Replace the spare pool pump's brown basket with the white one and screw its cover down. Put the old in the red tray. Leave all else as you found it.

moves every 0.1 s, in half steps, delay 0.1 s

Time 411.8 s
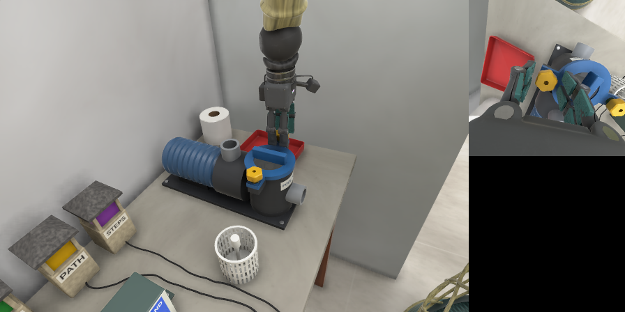C538 R519602399500600500456500410052e533434352

R502500501
R502500501500500500460
R500500500500500500460
R499500497500500500460
R501500498500500500464
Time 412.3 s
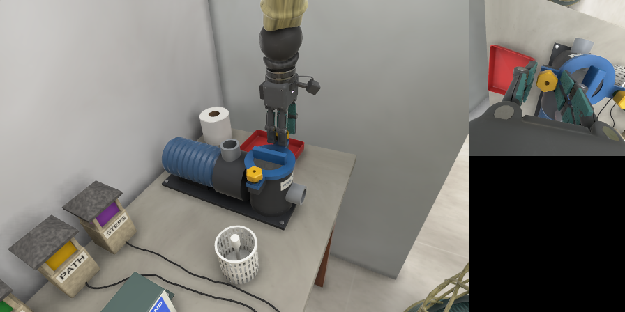C538 R519602399501600499448500414036e532435351

R501500498500498500500
R501500498500484500500
R501500498500460500500
R501500498500432500500
R501500498500408500500
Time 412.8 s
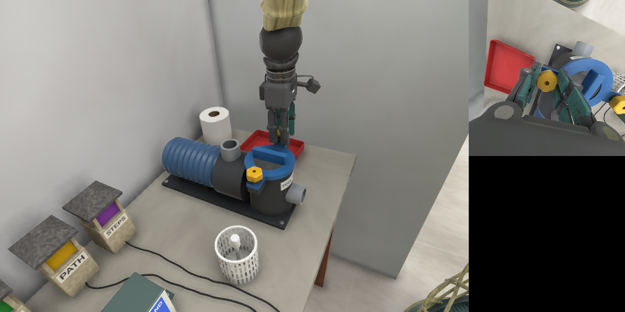C538 R519602399501600500461500408033e533434354

R501500498500394500500
R501500498498388499500
R501500498498388499500
R501500498497390501500
R501500498498390499500
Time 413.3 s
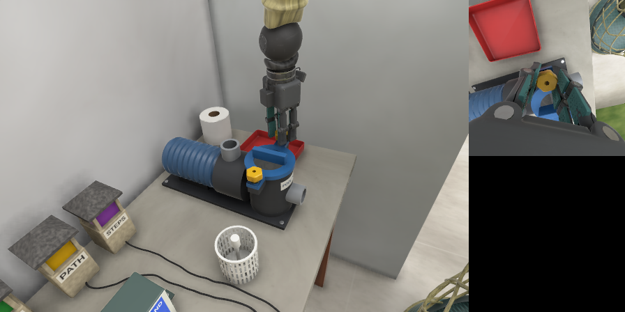C538 R519602399500600500562500422033e538427375

R501500498498390499500
R501500498498392499500
R501500498498392499500
R501500498497392498500
R503500499498390496500
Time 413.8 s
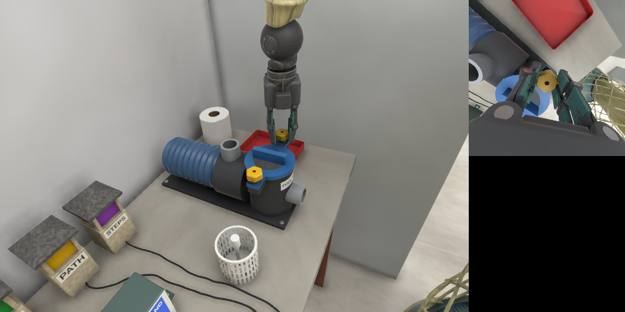C538 R519602399500600500599500515033e541426386

R503500499499390497500
R503500499499392497500
R503500499499392497500
R503500499499392497500
R502500501500390496500
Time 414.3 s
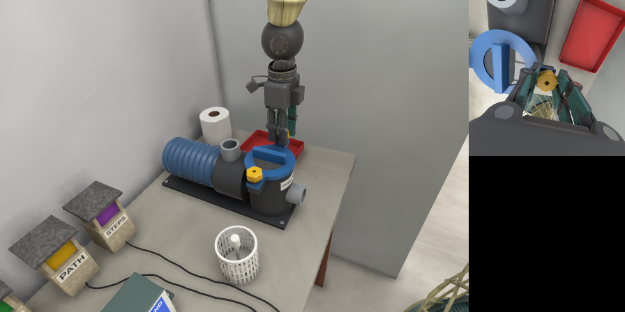C538 R519602399499600500547501588033e543426392

R502500501500390496500
R502500501500392496500
R502500501502392497500
R502500501501392498500
R502500501501392498500
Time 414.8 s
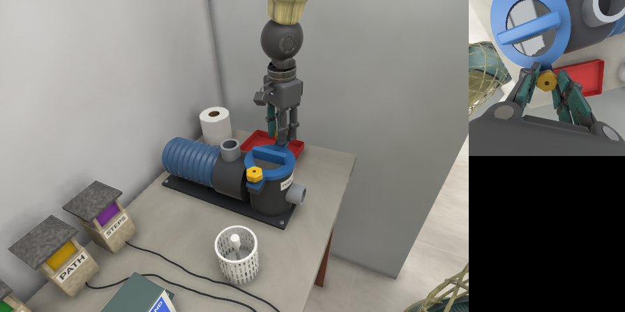C538 R519601399500600499447500585033e546426401

R502500501501390498500e518510551
R502500501501390498500
R502500501501392498500
R502500501501392498500
R502500501501392498500
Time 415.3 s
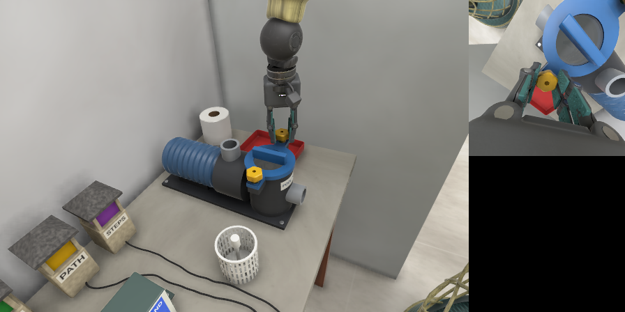C538 R519601399500600499400500497033e552429416

R502500501501390498500e533532579
R502500501501404498500
R502500501501426498500
R502500501501454498500e512516526
hold
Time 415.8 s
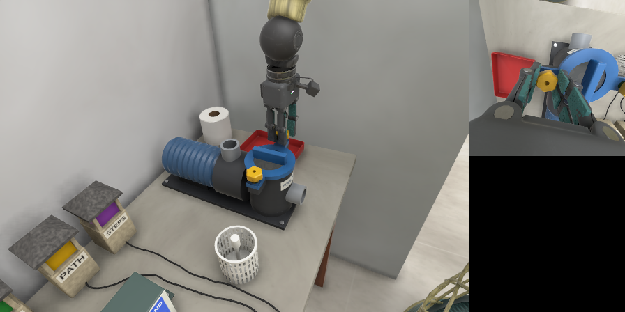C538 R519601399500600499446500416033e560436435

hold
R500500500500500500500
hold
hold
hold
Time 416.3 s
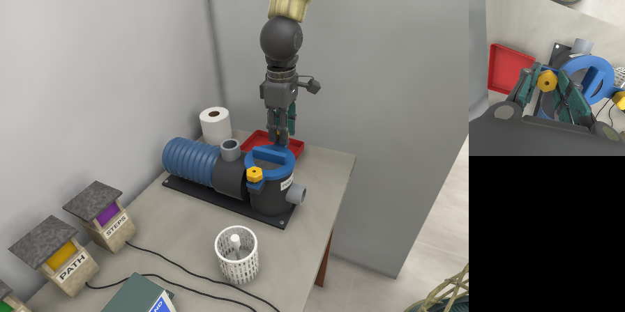C538 R519601399500600499450500413033e561437436

hold
R500500500500502500518
hold
hold
hold
R503498499500512500500
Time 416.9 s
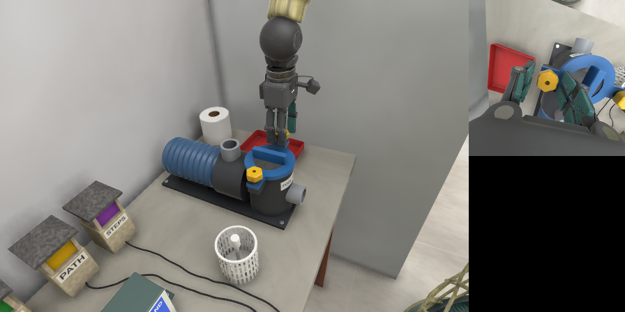C538 R519601399500600499450499414051e561437436

R503498499501536498500
R501500498503562499500e480482460
R499500497502588501500
R501498498502604501500
R503498499500610500500
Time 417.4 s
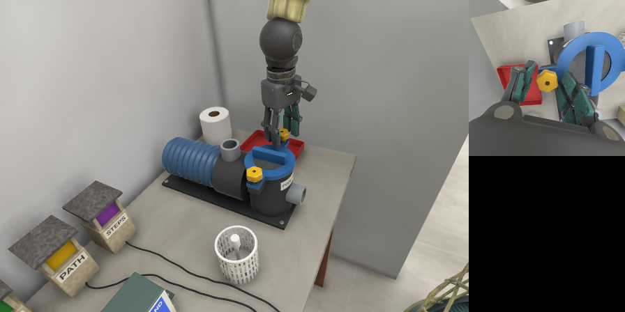C538 R519602399501600500408501462051e555431423

R501498498500610500500
R500500500502608501500
R500500500502608501500
R501498498500610500500
R501498498500610500500
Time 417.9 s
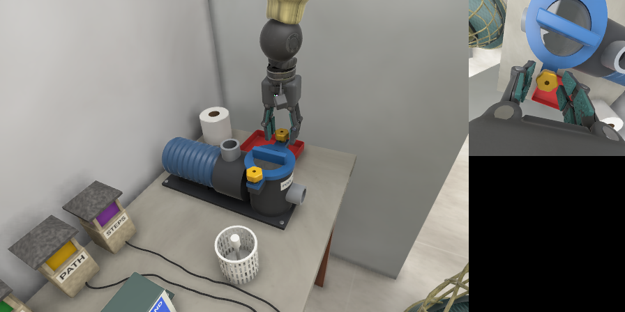C538 R519602399500600500415500552051e549428408

R501498498500608500500
R501500498500608500500
R501500498503608499500
R501498498503608499500
R499498497500610500500
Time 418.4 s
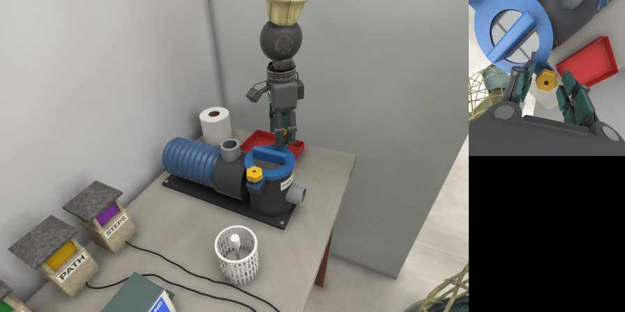C538 R519602399501600500502500600051e545426396

R501500498500610500500
R502500501500608500500
R500500500502608501500
R501498498502610501500
R500498496500608500500
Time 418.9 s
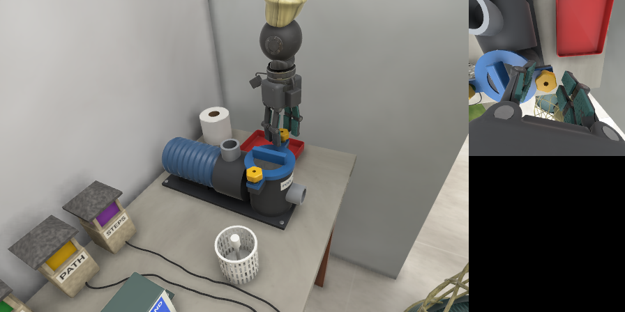C538 R519602399501600500588500548051e542426389

R501498498500608500500
R500500500500608500500
R500500500500608500500e489504468
R501498498500608500500
R499498497503608499500e487506452
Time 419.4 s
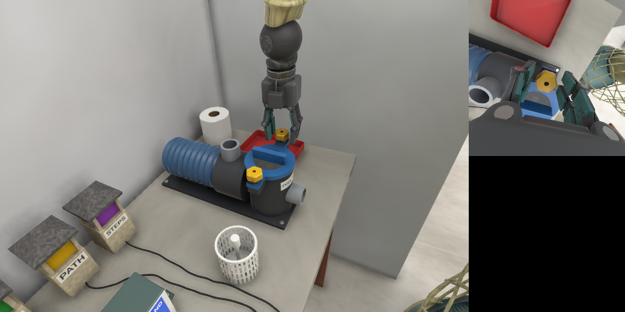C538 R519602399501600499586499449051e540427380

R501500498503610499500e484510446
R500500500500610500500
R500498500500610500500
R500498500502608501500
R499498497502598501500
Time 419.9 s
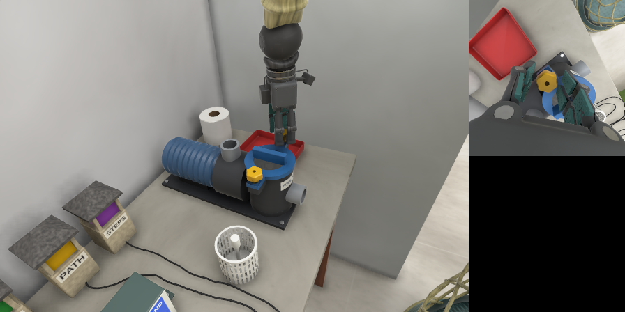C538 R519601399501600499498499400051e535430364

R501500498500578500500
R500500500500552500500
R502500501500524500500
hold
hold
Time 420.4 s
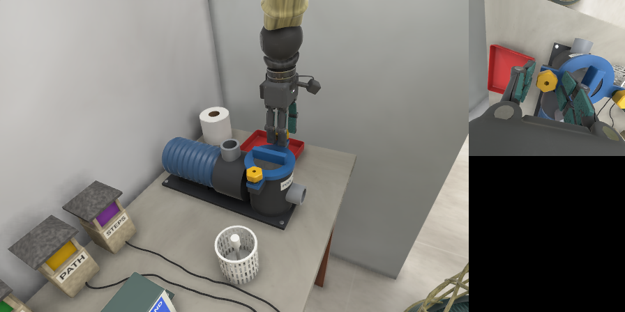C538 R519602399500600499448499414051e533434351

R500498500500500500460
R498500499500500500460
R500500500500500500460
R501500498500500500462
R501500498
